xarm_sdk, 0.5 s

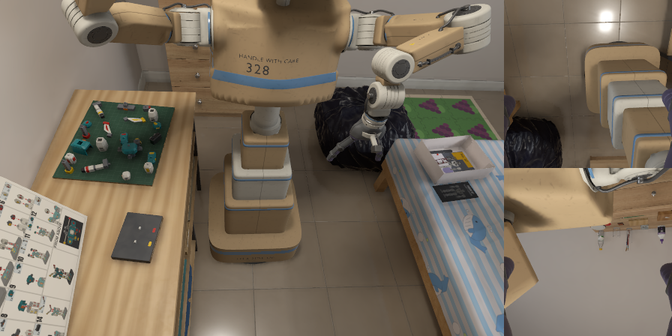R 111 -239 1474, -77 33 -54, -39 -92 -1, 126, tips 0 -74 146, 0 74 147. L 345 220 1057, 0 0 -100, 0 -100 0, 126, tips 0 75 146, 0 -74 147. Base. Camera 943 -171 1784, -61 9 -79, 6 100 7
right.set_servo_cartesian([111.2, -239.0, 1474.3, -178.8, 57.0, -22.1])
right.set_gripper_position(850)
right.move_thumb(0.0, -74.5, 146.1)
right.move_index(0.0, 73.8, 146.7)
left.set_servo_cartesian([345.4, 219.9, 1057.0, -180.0, 0.1, 0.0])
left.set_gripper_position(850)
left.move_thumb(0.0, 74.6, 146.0)
left.move_index(0.0, -74.0, 146.6)
base.move(0.0, 0.0, 0.0)

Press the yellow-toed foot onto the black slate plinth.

right.set_servo_cartesian([61.8, -285.6, 1496.3, -135.3, 31.9, 31.6])
right.move_thumb(0.0, -74.4, 146.1)
right.move_index(0.0, 73.6, 146.8)
left.set_servo_cartesian([345.3, 220.1, 1056.9, -180.0, 0.1, 0.0])
